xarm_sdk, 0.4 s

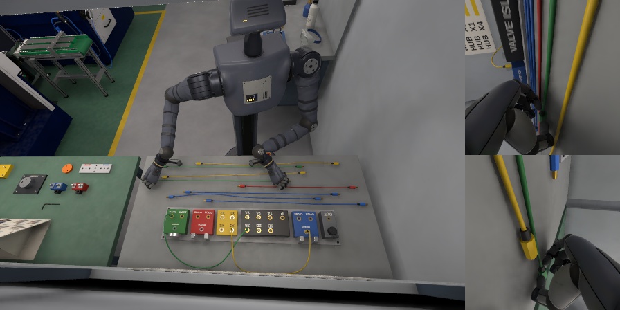R 193 -655 2, -21 -73 -65, 96 -27 0, 9, tips 17 30 106, 18 65 108, 6 43 74, -10 40 66, -22 39 60. L 404 85 4, 23 77 -60, -96 28 0, 10, tips 17 -29 106, 18 -65 108, 6 -43 74, -10 -40 66, -21 -39 59. Base. Camera 760 -217 1053, -49 5 -87, 24 97 -8
right.set_servo_cartesian([193.1, -655.3, 2.2, -179.8, 49.6, 74.4])
right.set_gripper_position(82)
right.move_thumb(17.0, 29.8, 106.2)
right.move_index(17.5, 64.6, 107.8)
right.move_middle(6.4, 43.5, 74.0)
right.move_ring(-10.1, 40.4, 66.1)
right.move_little(-21.5, 38.8, 59.6)
left.set_servo_cartesian([404.1, 85.0, 3.8, -179.7, 53.1, -106.1])
left.set_gripper_position(89)
left.move_thumb(17.3, -28.9, 106.4)
left.move_index(17.5, -64.6, 107.7)
left.move_middle(6.2, -43.2, 73.7)
left.move_ring(-9.7, -40.2, 66.3)
left.move_little(-21.1, -39.0, 59.4)
base.move(0.0, 0.0, 0.0)

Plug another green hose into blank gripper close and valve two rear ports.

right.set_servo_cartesian([193.3, -655.6, 1.3, -179.9, 49.8, 74.3])
right.set_gripper_position(28)
right.move_thumb(18.0, 34.0, 106.2)
right.move_index(18.5, 59.5, 107.7)
right.move_middle(6.4, 43.8, 74.0)
right.move_ring(-10.1, 40.4, 65.6)
right.move_little(-21.1, 39.3, 59.3)
left.set_servo_cartesian([404.1, 84.9, 3.2, -180.6, 53.3, -106.8])
left.set_gripper_position(24)
left.move_thumb(17.3, -33.9, 106.4)
left.move_index(17.5, -59.7, 107.8)
left.move_middle(6.4, -43.4, 74.1)
left.move_ring(-9.7, -40.2, 65.9)
left.move_little(-21.3, -39.2, 59.1)
base.move(0.1, 0.0, 0.0)
